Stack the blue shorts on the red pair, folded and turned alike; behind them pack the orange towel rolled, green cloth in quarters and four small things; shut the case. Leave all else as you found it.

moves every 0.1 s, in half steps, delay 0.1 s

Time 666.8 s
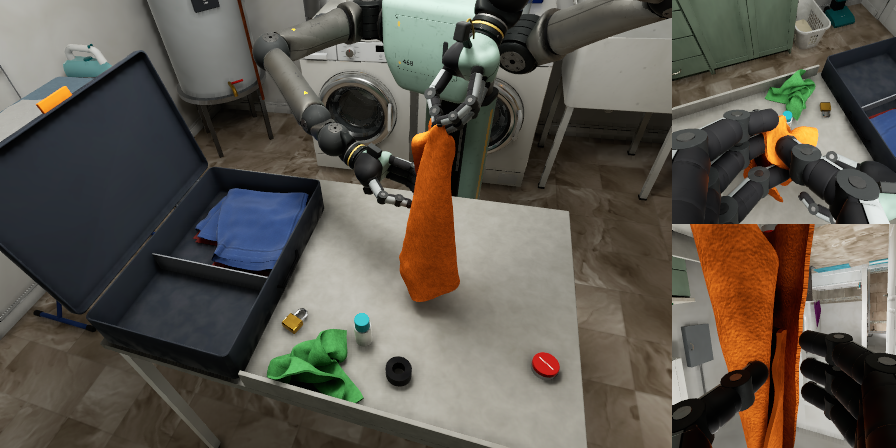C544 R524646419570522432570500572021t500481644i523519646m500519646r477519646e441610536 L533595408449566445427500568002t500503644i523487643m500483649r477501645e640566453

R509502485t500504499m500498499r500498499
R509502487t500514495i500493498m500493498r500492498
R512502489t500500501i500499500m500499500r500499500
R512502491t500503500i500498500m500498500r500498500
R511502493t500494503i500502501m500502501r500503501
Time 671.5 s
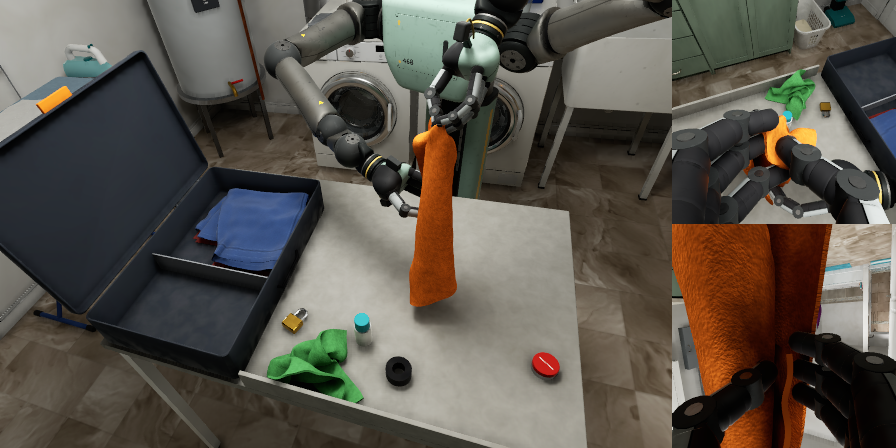C544 R533648410570522432570500571008t500487645i523512646m500512646r477512647e450613526 L533595408449566445427500568002t500503644i523487643m500483649r477501645e640566452

Rt500505500i500496500r500495500
Rt500505500i500496500m500496500r500494500
Rt500506500i500496501m500495500r500494500
Rt500507499i500496500r500494499
Rt500502499i500495500m500498499
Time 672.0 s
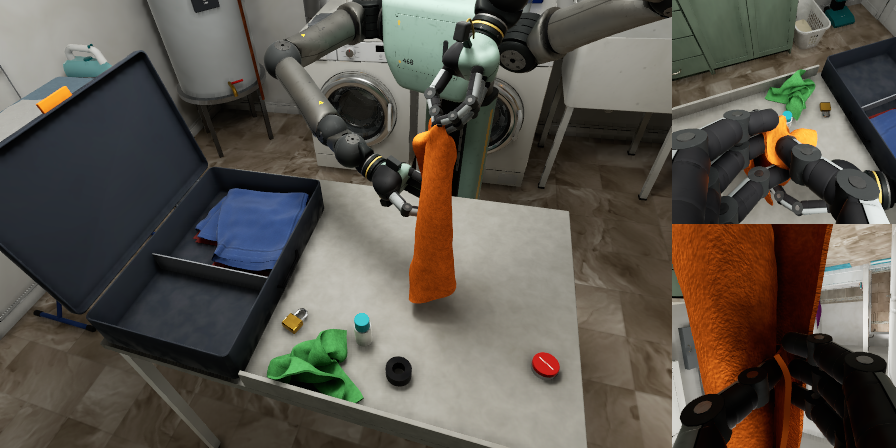C544 R533648410570522432570500571003t500490646i523507647m500511647r477505647e450613527 L533595408449566445427500568002t500503644i523487643m500483649r477501645e640566452

Ri500494500r500497500
Rt500510496i500498499m500494498r500497499
Rt500519491i500494497m500488496r500493497
Rt500527485i500491494m500483494r500489494
Rt500528482i500490494m500482492r500489493
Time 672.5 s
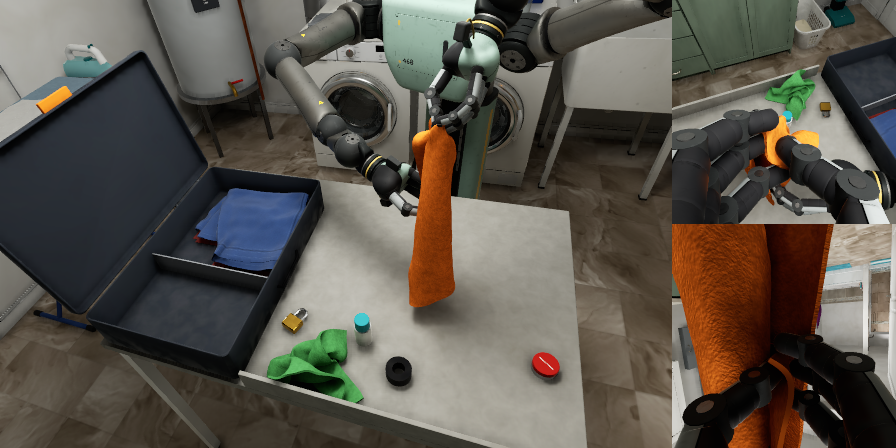C544 R533648410570522432570500571003t500492646i523502646m500512648r477499646e450613527 L533595408449566445427500568002t500503644i523487643m500483649r477501645e640566452

Rt500528483m500481492r500492495
Ri500496498
Rt500524485r500498499
hold
hold
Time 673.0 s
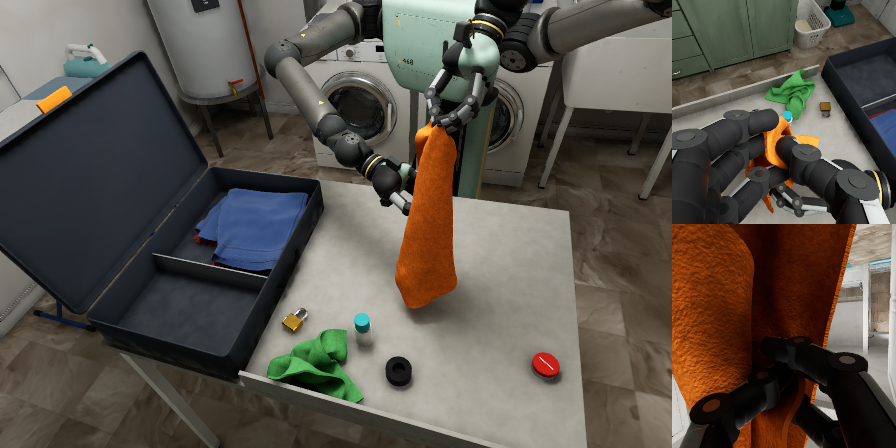C544 R533648410570522432570500571001t500499643i523492641m500517649r477491641e450613527 L533595408449566445427500568002t500503644i523487643m500483649r477501645e640566452

Rt500519487
Rt500518488
hold
hold
hold
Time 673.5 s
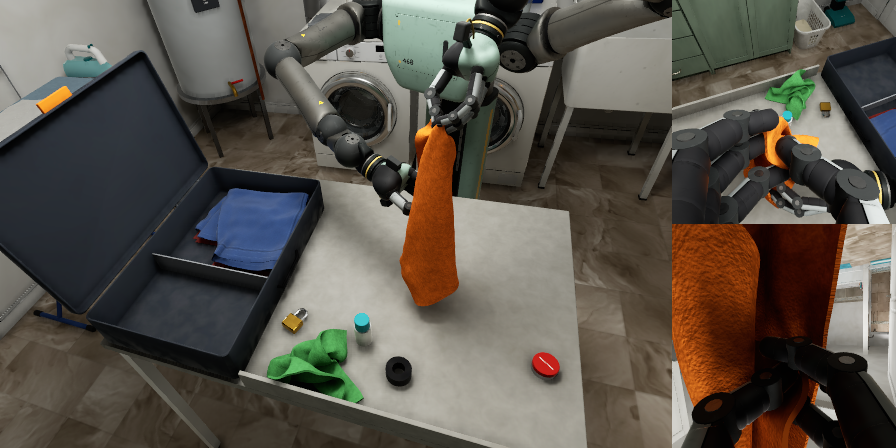C544 R533648410570522432570500571000t500501642i523492641m500518649r477491641e450613527 L533595408449566445427500568002t500503644i523487643m500483649r477501645e640566452

hold
hold
hold
hold
hold
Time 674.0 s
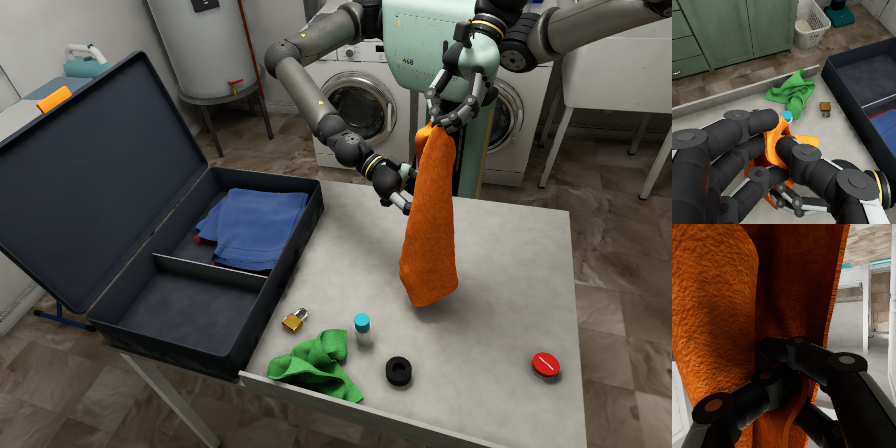C544 R533648410570522432570500571000t500501642i523492641m500518649r477491641e450613527 L533595408449566445427500568002t500503644i523487643m500483649r477501645e640566452

hold
hold
hold
hold
R499498502
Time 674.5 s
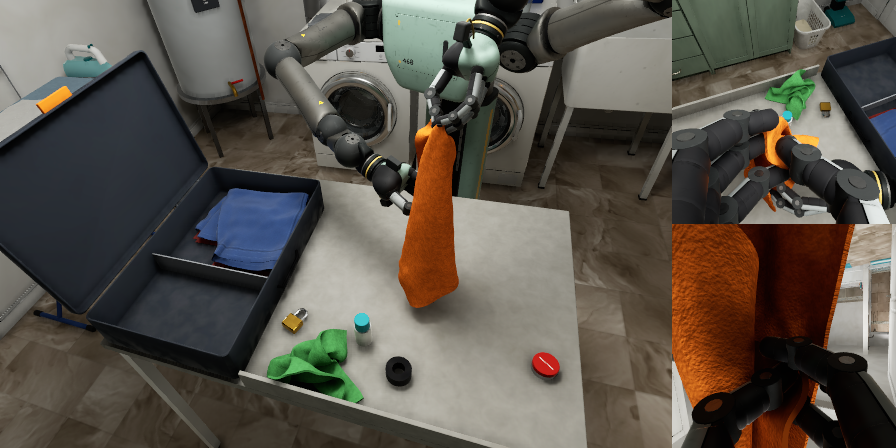C544 R533648410570522432570500571000t500501642i523492641m500518649r477491641e450613527 L533595408449566445427500568002t500503644i523487643m500483649r477501645e640566452

R495498503 L495498505498502500500 B500500501
R489498507500502500500 L489498507 B500501504
R482498511 L482496509500502500500 B500502506
R478498512500504500500 L476496512500504500500 B500503508
R472498513500504500500 L472498513500506500500 B500504511
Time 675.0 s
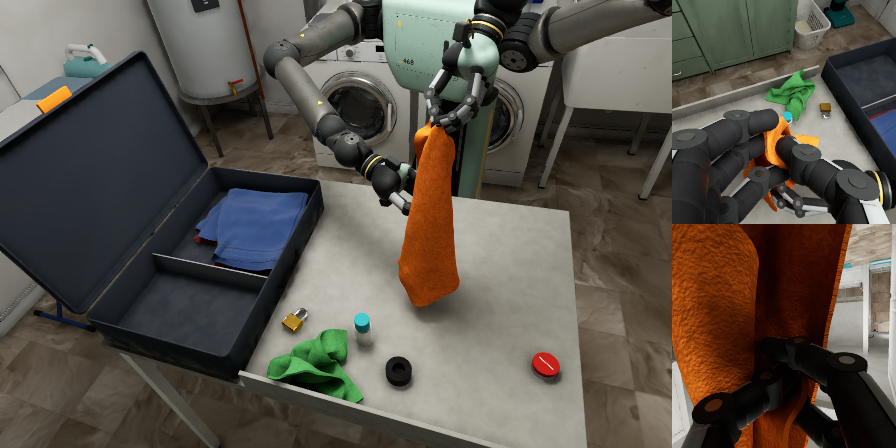C544 R532648410570522432570500571000t500501642i523492641m500518649r477491641e449612526 L532595408449566445427500568002t500503644i523487643m500483649r477501645e640565453

R466498513500506500500 L467498515500506500500 B500504513
R461498516500506500500 L461496516500506500500 B500504515
R456498520500506500500 L455498518498506500500 B499505517
R450498521500506500500e474494527 L450496521498508500500 B499506519
R450498521500508500500e475492529 L450496521500508500500 B500506519
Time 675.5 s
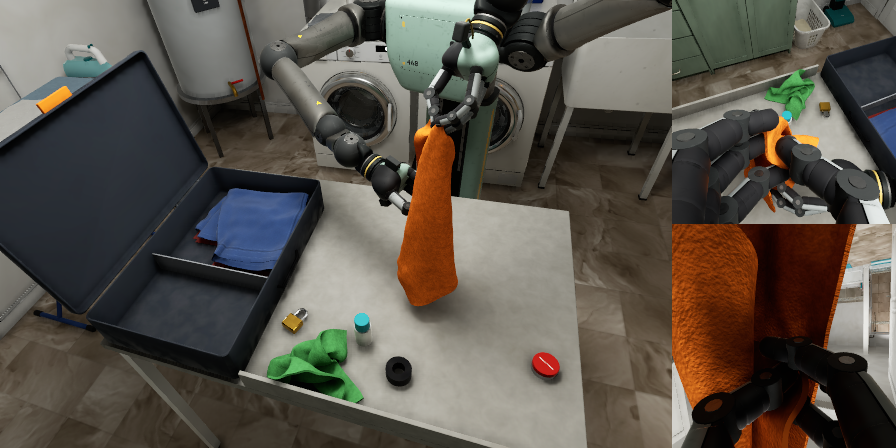C544 R532648410570522432570500571000t500501642i523492641m500518649r477491641e447612525 L532595408449566445427500568002t500503644i523487643m500483649r477501645e641561454

R448496522500508500500 L446498522500508500500 B500506521
R441500521500510500500 L440498522500510500500e456482497 B500507522
R438498524500510500500 L440498524498510500500e456482497 B500507523
R441498526500508500500 L442496523499510502500e455484495 B500507523
R438498524500508500500 L439496526500510502500 B499508524
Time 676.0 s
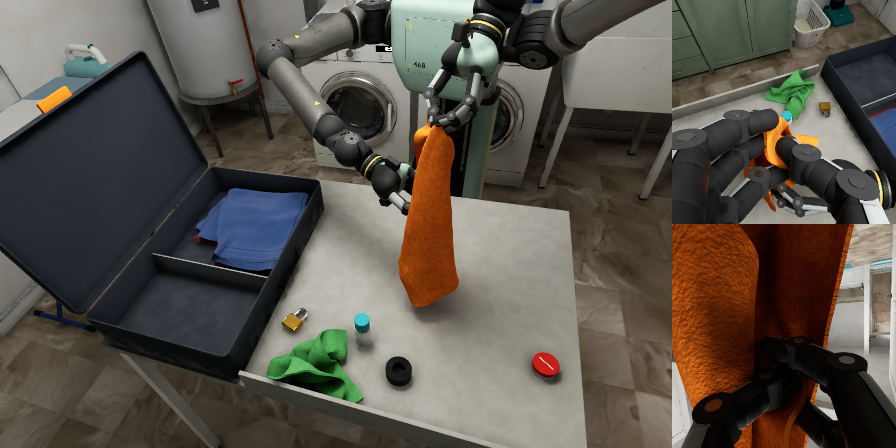C544 R532648410569522431570500571000t500501642i523492641m500518649r477491641e444610523 L532595408449566445427500569002t500503644i523487643m500483649r477501645e642556457

R438498524500510500500 L439498526500510500500 B499508524
R440498524500510500500 L440498524500510500500 B500507524
R440498524500510500500 L440498522498510500500 B500507524
R441498521500508500500e475496539 L440498522498510500500e473496492 B500507522
R447498520500508500500e478494537 L446498522500508500500e456490497 B500507521
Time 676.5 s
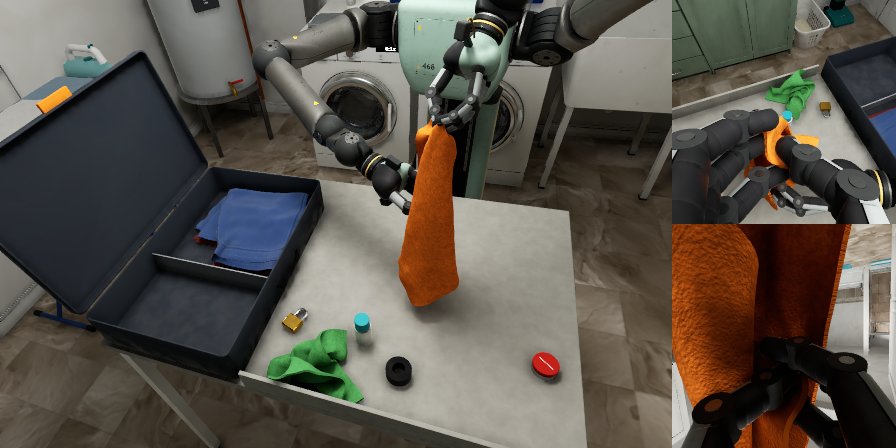C544 R533648410569522432570500571000t500501642i523492641m500518649r477491641e443610522 L533595408449566445427500569002t500503644i523487643m500483649r477501645e643553459

R450498521500508500500e479496532 L448496522500508500500 B500506520
R454500520500506500500 L451498519500508500500 B499506519
R455498518498506500500 L455498518498506500500 B500505517
R463500516500506500500 L463498516498506500500 B500505515
R466498513500506500500 L466498513500506502500 B500504513
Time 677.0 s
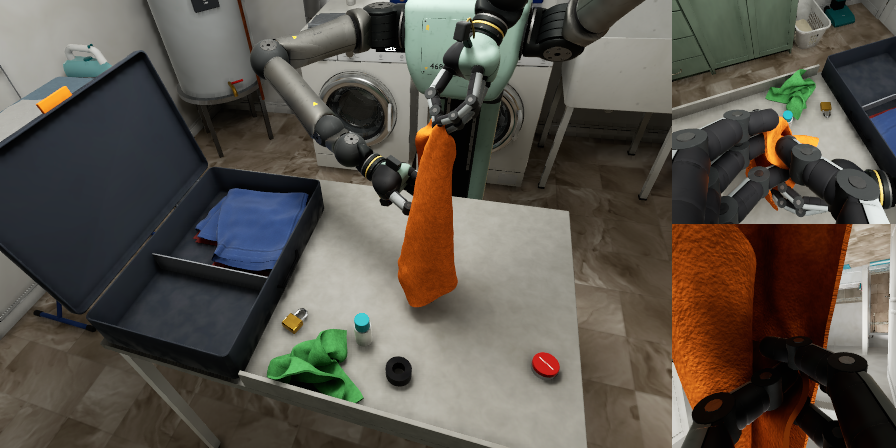C544 R533648410570522432570500572000t500501642i523492641m500518649r477491641e442609521 L533595408449566445427500568002t500503644i523487643m500483649r477501645e643550462

R472498511500504500500 L472498511500504502500 B500503512
R480498509500504500500 L480496509500504500500 B500503509
R484498508 L484498508 B500502507
R491498506 L491498506 B500501504
R497498503 L497498505
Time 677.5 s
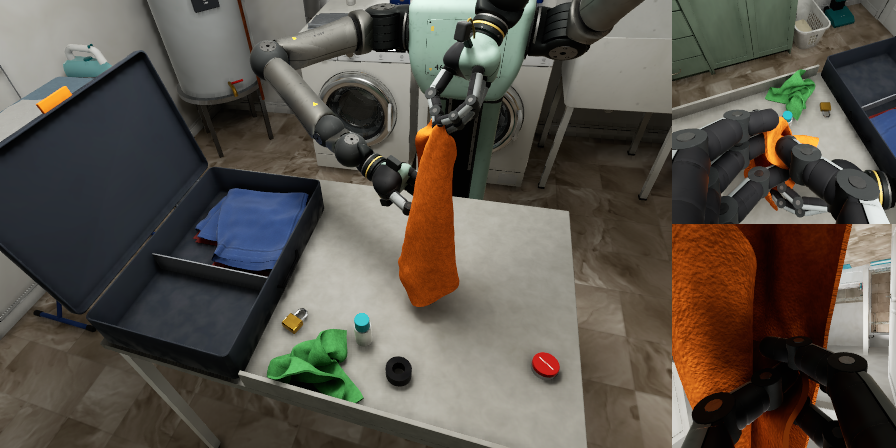C544 R533648410570522432570500572000t500501642i523492641m500518649r477491641e442609520 L533595408449566445427500568002t500503644i523487643m500483649r477501645e643549463

hold
hold
hold
hold
hold
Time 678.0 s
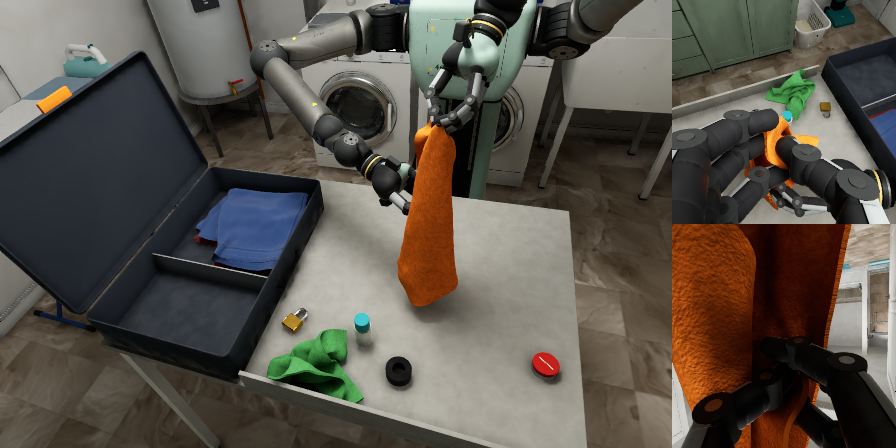C544 R533648410570522432570500572000t500501642i523492641m500518649r477491641e442609520 L532595408449566445427500568002t500503644i523487643m500483649r477501645e643549463

hold
hold
hold
hold
hold
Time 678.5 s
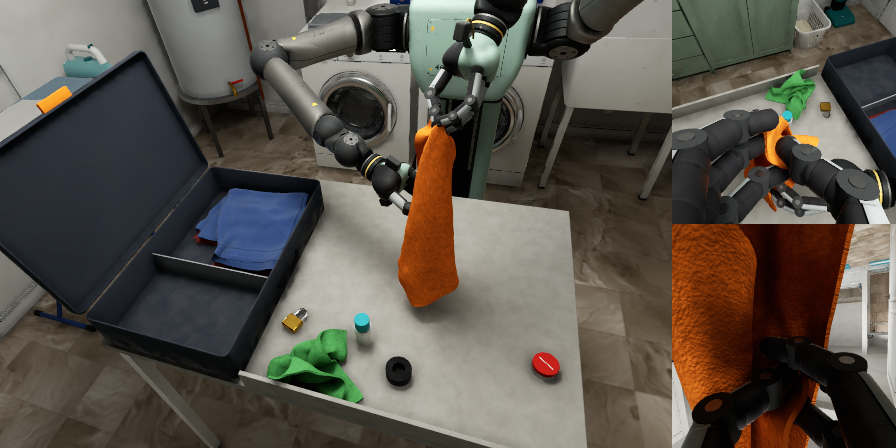C544 R533648410570522432570500572000t500501642i523492641m500518649r477491641e442609520 L532595408449566445427500568002t500503644i523487643m500483649r477501645e643549463

hold
hold
hold
hold
hold
hold
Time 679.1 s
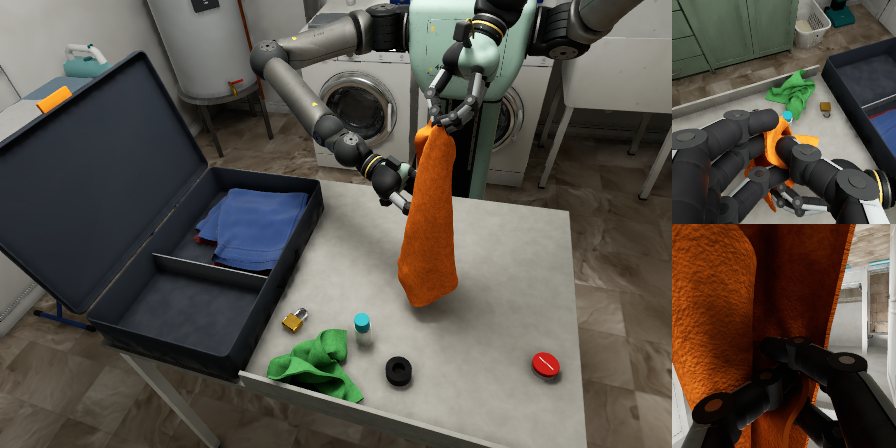C544 R533648410570522432570500572000t500501642i523492641m500518649r477491641e442609520 L532595408449566445427500568002t500503644i523487643m500483649r477501645e643549463

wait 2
R482496511499500511500 L510500498500496500500
R466492519500498523500 L518504491502494500500
R460488521499498527500 L522504488503492497500
R462486520499498527500 L524504488503492497500
R465482517499496529500m500474490 L521506486501492498500
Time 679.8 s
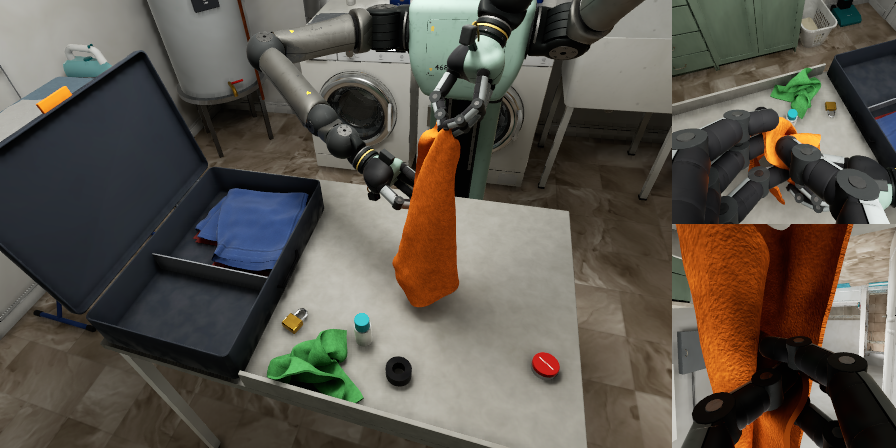C544 R527647413567531432568510572000t500502642i523492641m500518650r477491641e440604525 L535596406452567444424500565002t500503644i523487643m500483649r477501645e643549463

R469478514499496529500 L523506486501492498500
R470472512499498529500 L523506486504492499500
R470470512499498529500e505452511 L523506486504492499500
R473466509499498529500 L524506488501492498500
R476464504499498529500 L524504488501490498500
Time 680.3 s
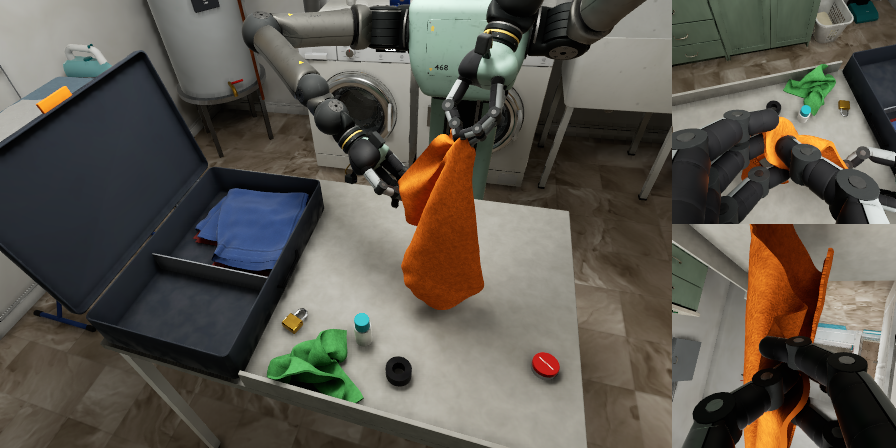C544 R517642417558547434562528574000t500502641i523492641m500519650r477490641e439593531 L541599402457570443420499559002t500503644i523487643m500483649r477501645e644550462

R476460502499498529500 L523504486503490497500
R477458498499498529500 L521506486503492497500r500510495
R480456495499498529500 L524506488501492498500
R482454494499498527500 L524506488502492500500
R483454492501498527500 L522504488502492500500
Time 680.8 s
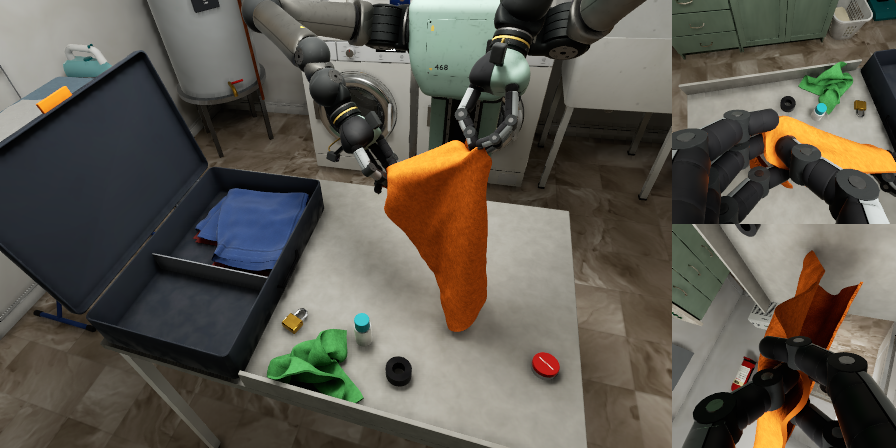C544 R510632416545560434550544575000t500503641i523492641m500519650r477490641e442581532 L547601398463572441415500553002t500502644i523487643m500482649r477501645e644550462

R487452489501498527500e531448486 L522504488503492497500
R490452486498498525500e535448485 L522504488503492497500
R490452486498498525500 L520504489502492500500
R492450486500498525500 L520504489502492500500
R494452485500498523500 L520504489501494498500
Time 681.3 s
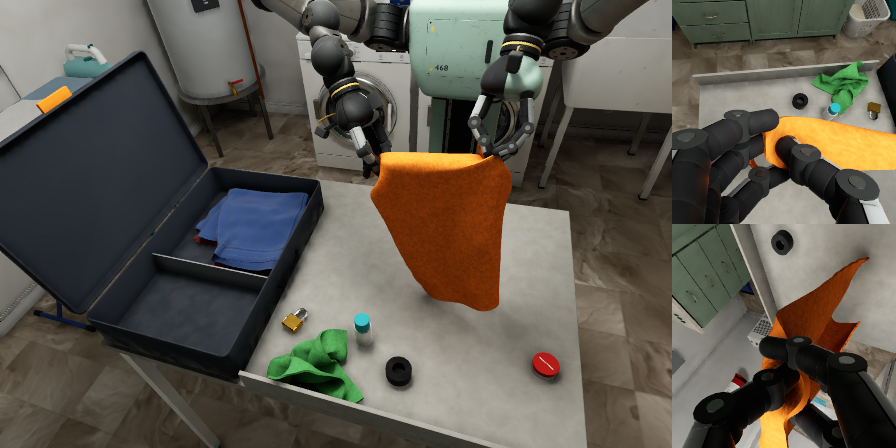C544 R506620413532569435537555575000t500503641i523492641m500519650r477490641e450568529 L552602394468574441412499547002t500503644i523487643m500482649r477501645e645551462

R496452485497498521500r500498499 L520504489501494498500
R498452484499500521500 L520504489501492498500
R500454484499500521500 L520504489501492498500
R500456484499500519500 L518504491501494498500
R499472490499500511500 L513502495
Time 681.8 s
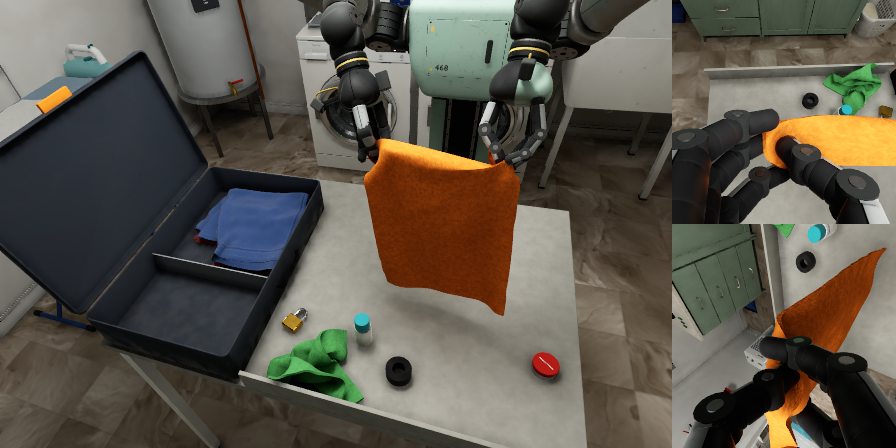C544 R505608408518574435524561576000t500503641i523492641m500519650r477492642e461558524 L556604391473576441409500542002t500503644i523487643m500483650r477501645e644551461

R498488499
L504498501500498500500
hold
hold
L506500500
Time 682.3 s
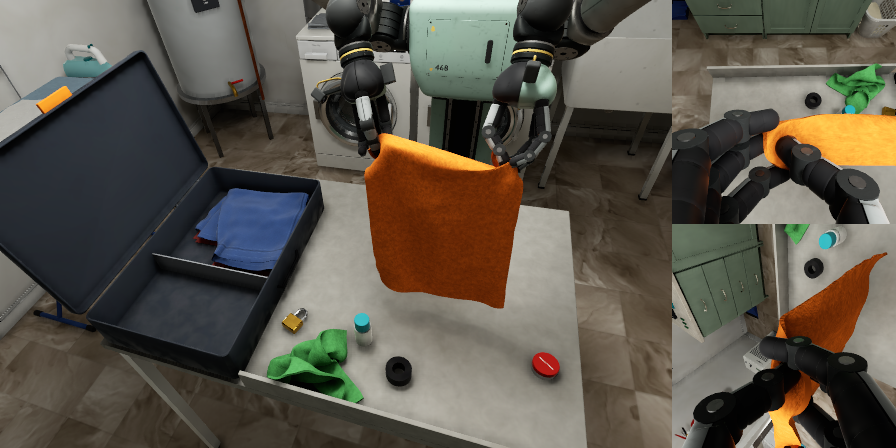C544 R506604406515574435520562576000t500503641i523492641m500519650r477494643e464555523 L557604390473576441409500541002t500503644i523487643m500483650r477501645e644551461

hold
hold
hold
hold
hold
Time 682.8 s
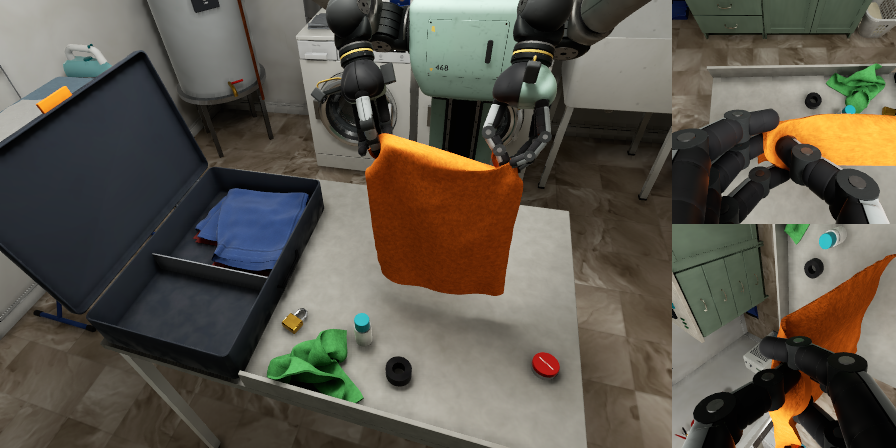C544 R506604406515574435520562576000t500503641i523492641m500519650r477494643e464555523 L557604390473576441409499541002t500503644i523487643m500483650r477501645e644552461

hold
hold
hold
hold
hold
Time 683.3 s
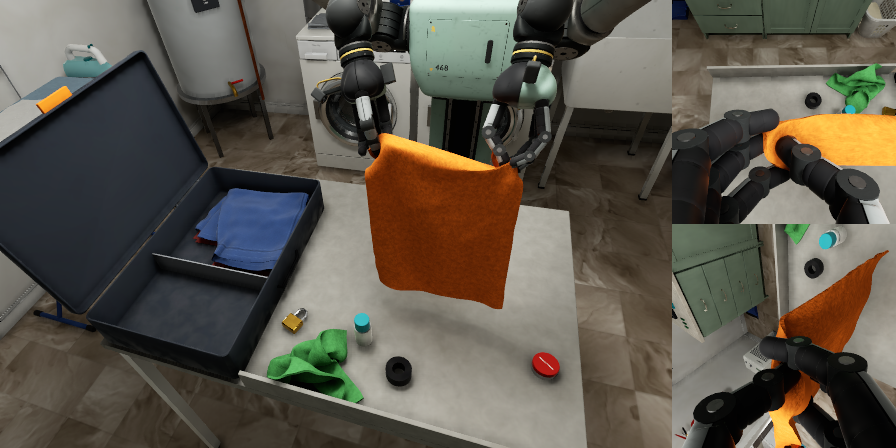C544 R506604406515574435520562576000t500503641i523492641m500519650r477494643e464555523 L557604390473576441409499541002t500503644i523487643m500483650r477501645e644552461

hold
hold
hold
hold
hold
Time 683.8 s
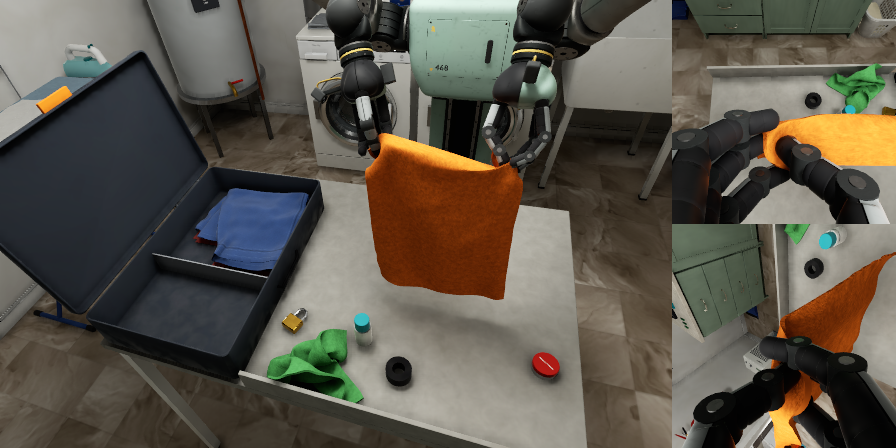C544 R506604406515574435520562576000t500503641i523492641m500519650r477494643e464555523 L557604390473576441409499541002t500503644i523487643m500483650r477501645e644552461

hold
hold
hold
hold
hold
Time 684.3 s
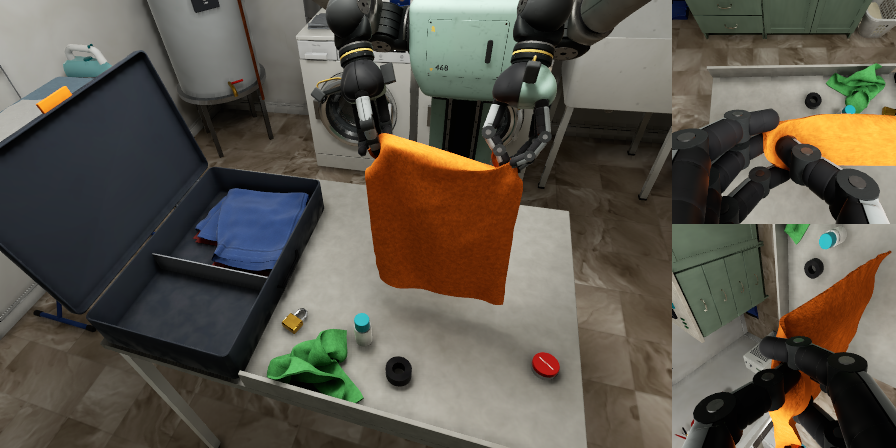C544 R506604406515574435520562576000t500503641i523492641m500519650r477494643e464555523 L557604390473576441409499541002t500503644i523487643m500483650r477501645e644552461

hold
hold
hold
hold
hold
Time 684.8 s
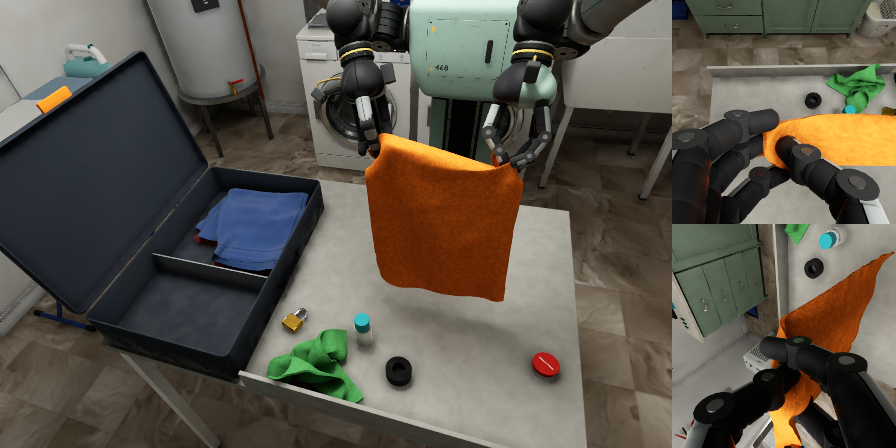C544 R506604406515574435520562576000t500503641i523492641m500519650r477494643e464555523 L557604390473576441409499541002t500503644i523487643m500483650r477501645e644552461

hold
hold
hold
hold
hold
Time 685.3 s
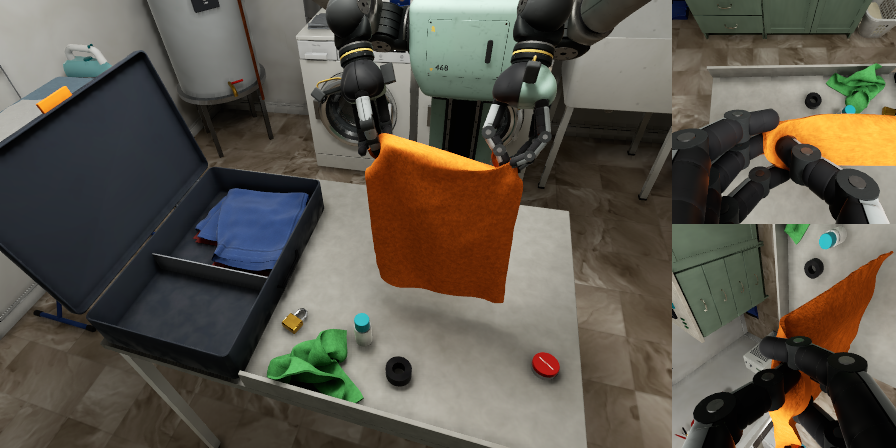C544 R506604406515574435520562576000t500503641i523492641m500519650r477494643e464555523 L557604390473576441409499541002t500503644i523487643m500483650r477501645e644552461

hold
hold
R492500486 L500500484
R487504466 L492502467
R485510456 L487508458e466506488
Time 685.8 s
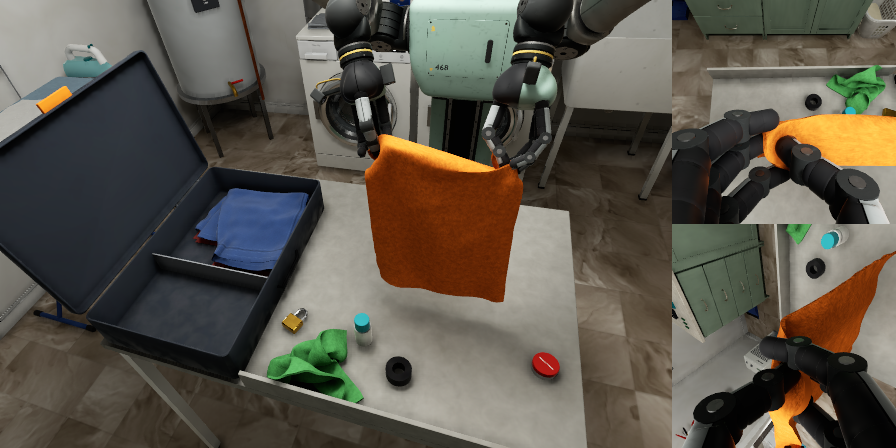C544 R505604404515574435520562575000t500503641i523492641m500519650r477494643e465555522 L556604388473576441409500540002t500503644i523487643m500483650r477501645e644552460

R485514458 L487514458e465508486
R489516464 L489518464e469512483
R490520470 L490522470
R493530479498500500500 L493530479
R495540487 L497538486
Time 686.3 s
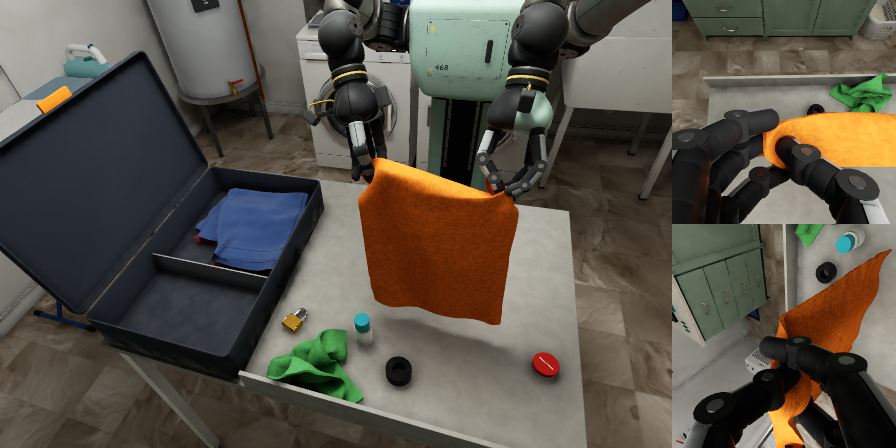C544 R502609393515574435521562576000t500503641i523492641m500519650r477493643e468558514 L552609377474577441408500540002t500502644i523487643m500482650r477501645e636554457

R496544493e495518487 L500544492
R497546497 L501544496
R499546502 L502544501502500500500
R501544510501500498500 L504542507503498497500
R505540519 L507538519503498497500
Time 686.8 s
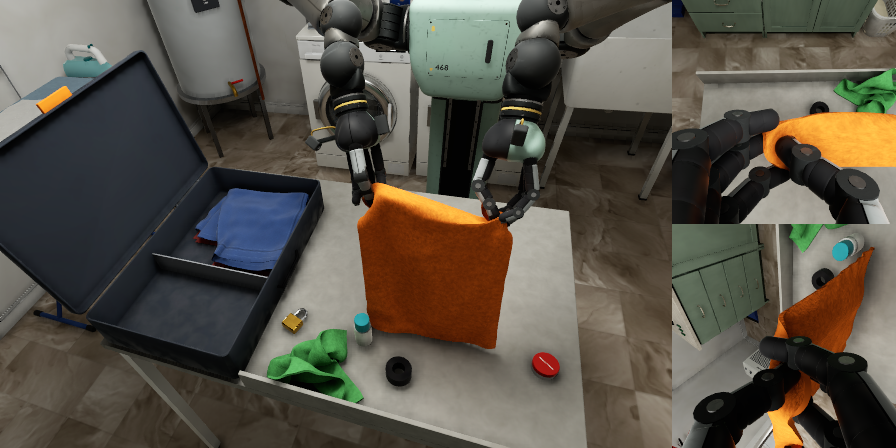C544 R502621392514574435520562576000t500503641i523492641m500519650r477493643e467562511 L552621376474577442408500540002t500502644i523487643m500482650r477501645e636559453

R507536529502500500500 L509534529503500497500
R509528537502500500500 L513528534506500499500
R510526539504500499500 L516526537506498499500t500477486
R512524538 L514524538503498497500
R512524538502498500500 L514524538503498497500
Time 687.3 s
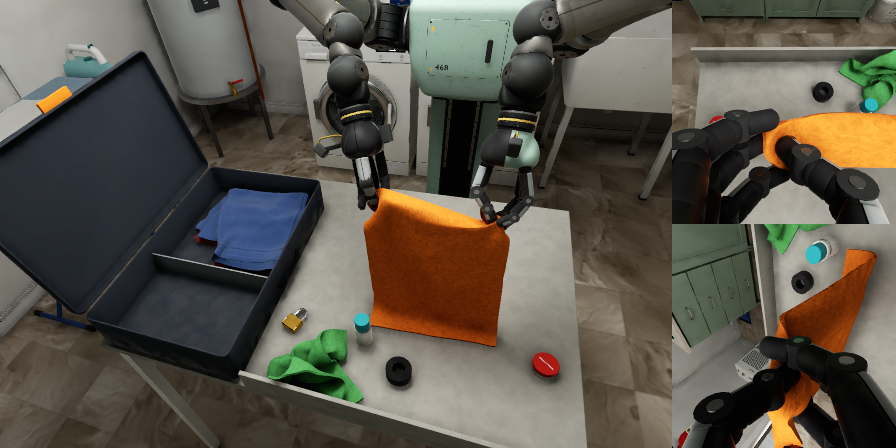C544 R504630399515576437520560577000t500503641i523492641m500519650r477493643e463565513 L554630383476580445408500539002t500502644i523487643m500482650r477501645e639561452

R512524538502498500500 L514524538506498499500i500501500
R510524539e490502511 L514524538506500499500
R511526536502500500500 L513526536505500497500
R511528534503500497500 L513528534507498496500
R509530535 L512530532507498496500
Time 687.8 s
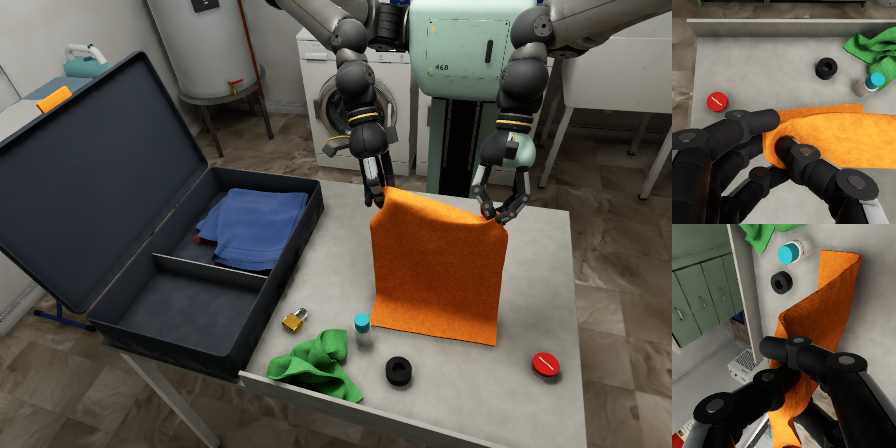C544 R507637408515577438519559578000t500503641i523492641m500519650r477493643e459565517 L557637393478583448408500539002t500502644i523488643m500482650r477501645e642562452

R509530535502500500500 L510532532507498496500
R509530535 L513530534507498496500m500526490
R511530534502498500500 L513530534508498498500e501504498
R511530534 L513530534508498498500
R511532536502500500500 L513530534507498496500
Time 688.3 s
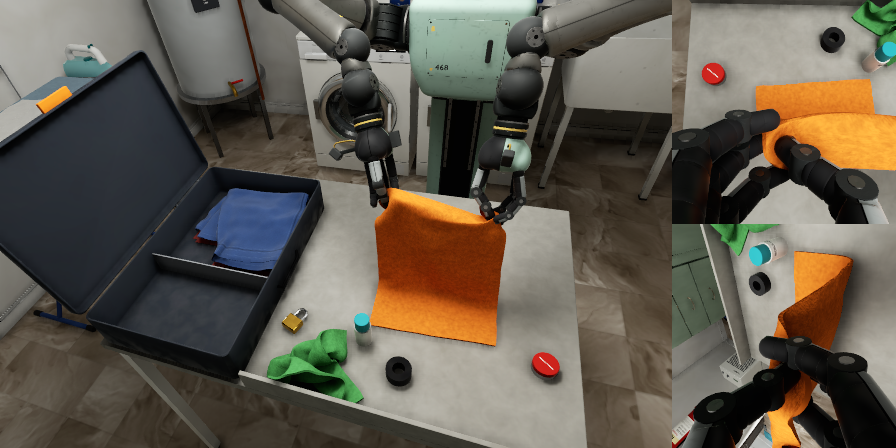C544 R510645417516578440519557580000t500503641i523492641m500519650r477493643e456568519 L559645401481587454407500538002t500502644i523488643m500482650r477501645e643563451

R509532537 L513530534507498496500
R508530533502500500500 L512530532507500496500
R511530534 L512530532507500496500
R511530534503500497500e494508501 L512530532507498496500
R509530535 L513532534508498498500
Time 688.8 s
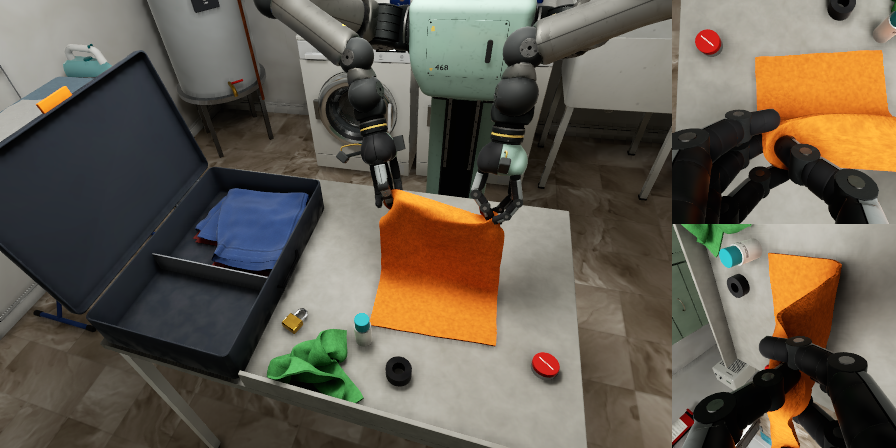C544 R513654425516579441519556581000t500503641i523492641m500519650r477493643e453571520 L562653409484590459407500537002t500502644i523488643m500482650r477501645e643565450

R509530535502498500500 L513532534508498498500
R511530534 L512530532507498496500
R511530534502500500500 L512530532509498496500
R511530534 L513532534509498496500
R510528532502500500500 L513532534507498496500
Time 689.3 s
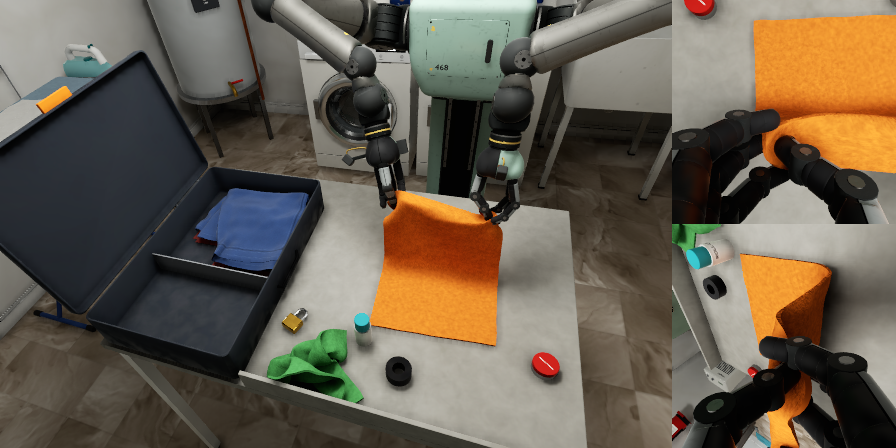C544 R515662434516580443519555582000t500503641i523492641m500519650r477493643e452573521 L565662418487593466406500535002t500502644i523488643m500482650r477502645e643568448

R508528533 L512530532507500496500
R509530535504500499500 L512530532508500498500
R511528534 L512532532508498498500
R511528534 L514532531507498496500e492510494
R511528534501498498500e485534500 L514532531507498496500e490508494
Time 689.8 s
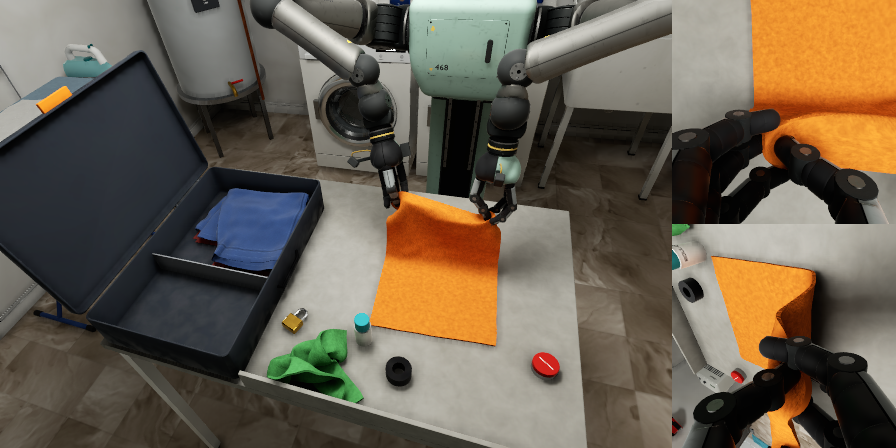C544 R518670442516581444519553583000t500503641i523492641m500519650r477493643e451576520 L567671426489595472406500535002t500502644i523488643m500482650r477502645e643571446

R511528534e484536500 L513532534507498496500
R509528535502500500500e491526496 L511532534507498496500
R508528533 L512532532507500496500
R511528534502500500500 L514532531508500498500
R511530534 L514534531510498498500
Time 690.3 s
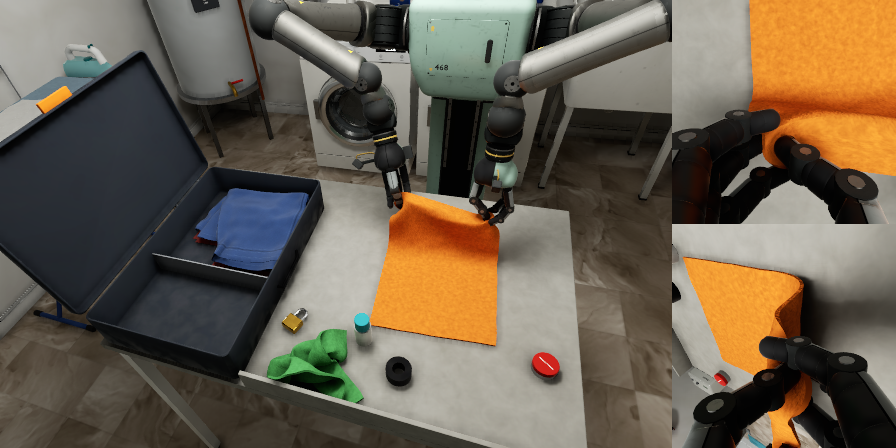C544 R520678450517582446518552584000t500503641i523492641m500519650r477493643e448582519 L570679434492597478406500534002t500502644i523488643m500482650r477502644e641574445

R511530536502502501500 L514534531509498496500
R511528534501504504500e509520477 L512534532509498496500
R511528536501506506500e509528471 L512532532509498496500
R511528536501508506500 L514532531509498496500
R511528536500508506500 L514532531509498496500
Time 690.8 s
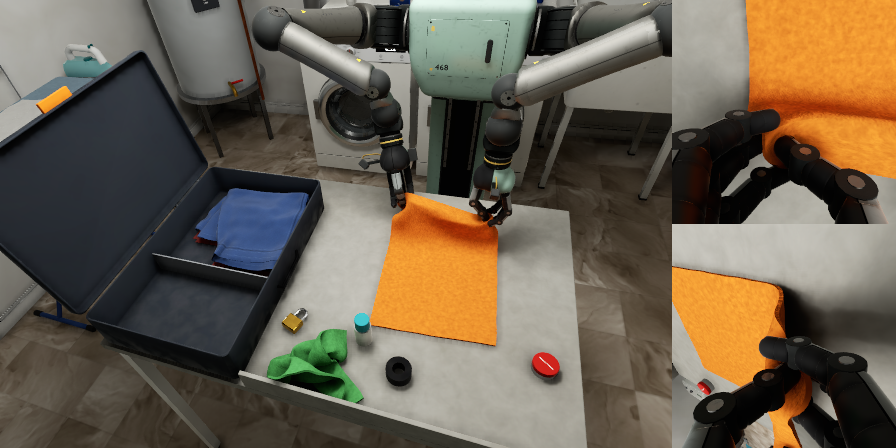C544 R523686459513584447519551584000t500503641i523492641m500519650r477493643e450587514 L573688442495599486405500533002t500502644i523488643m500482650r477503644e639579442

R512530538500506506500 L514534531509498496500
R511528536501506506500 L512534530510498498500
R511528534501508506500 L512536530510498498500
R510528532502508508500 L513536528509498496500
R510528532502508508500 L513538526507500496500
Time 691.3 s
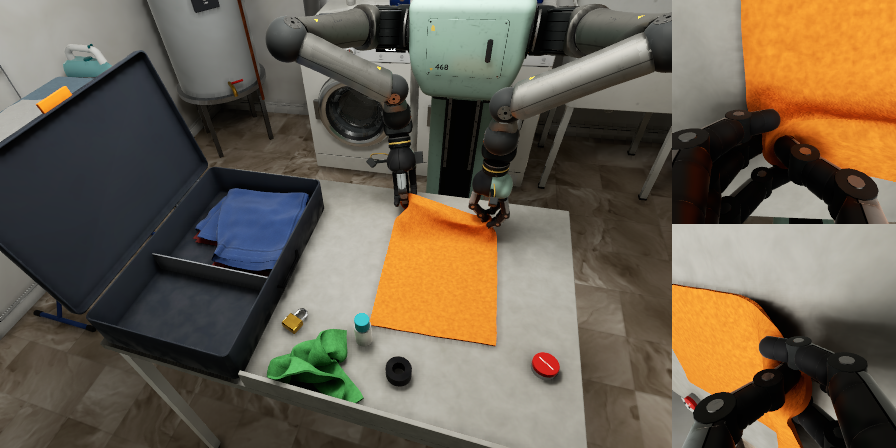C544 R526694467504584446521552583000t500503641i523492641m500519650r477493643e459590501 L575697450498600495405500531002t500502644i523488643m500482650r477503644e638585440

R510526530500508508500 L510538524507500496500
R510524530500508506500 L508536525507498496500
R505514521 L506524515
hold
L503500503
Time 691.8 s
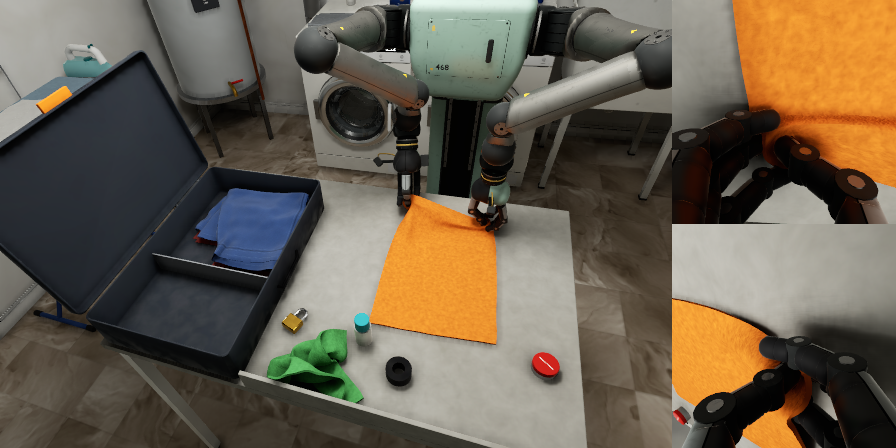C544 R528699473497585447523552582000t500503641i523492641m500519650r477494643e477592488 L577705455500600500405500531002t500502644i523488643m500482650r477504644e635592438

hold
hold
R501500504
Rt500515490m500474490
R500498506502500501500t500504496i500509503m500483493r500505500 L506502500t500490493i500496502m500517493r500496500
